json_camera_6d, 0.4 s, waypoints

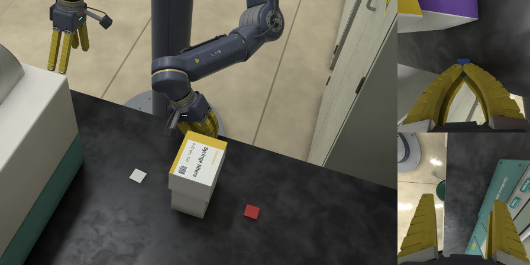R -344 -192 1293, -18 78 60, -22 56 -80, 110. L 28 26 1325, 42 69 58, -82 2 57, 0. Camera 1094, 7 -60 -79
{"right": {"position": [-0.344, -0.192, 1.293], "rotation": [0.959, 0.273, -0.075, -0.222, 0.560, -0.798], "gripper": 0.110}, "left": {"position": [0.028, 0.026, 1.325], "rotation": [-0.386, 0.719, -0.577, -0.821, 0.017, 0.571], "gripper": 0.000}}

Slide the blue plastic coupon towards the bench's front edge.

{"right": {"position": [-0.344, -0.192, 1.293], "rotation": [0.959, 0.273, -0.075, -0.222, 0.560, -0.798], "gripper": 0.110}, "left": {"position": [0.045, -0.040, 1.294], "rotation": [-0.398, 0.714, -0.576, -0.846, -0.043, 0.532], "gripper": 0.058}}
